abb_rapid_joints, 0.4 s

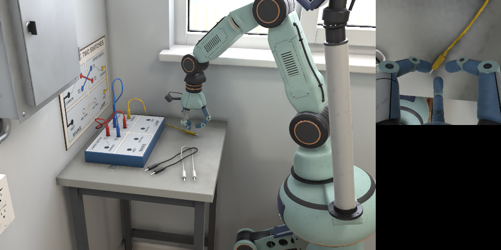R joints 23 7 116 8 44 83, 374 -156 830, 3 0 -100, -36 -93 -1, 26, tips 0 -21 132, 18 10 132, -18 10 132. Torso joints 108. Base. Camera 167 1156 1465, 15 -89 -43, -99 -17 1
MoveAbsJ [23.3,6.9,116.2,7.8,43.9,82.7], vmax, fine, tool0;
g_MoveTo 26.1;
Set_thumb [0.0,-21.2,132.4];
Set_index [18.3,10.4,132.3];
Set_middle [-18.3,10.3,132.3];
Set_torso [108.4];
Set_base [0.0,0.0,0.0];

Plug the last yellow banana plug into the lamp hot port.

MoveAbsJ [23.3,10.8,115.6,7.7,42.0,85.2], vmax, fine, tool0;
g_MoveTo 26.4;
Set_thumb [0.0,-21.4,132.5];
Set_index [18.6,10.4,132.4];
Set_middle [-18.6,10.4,132.5];
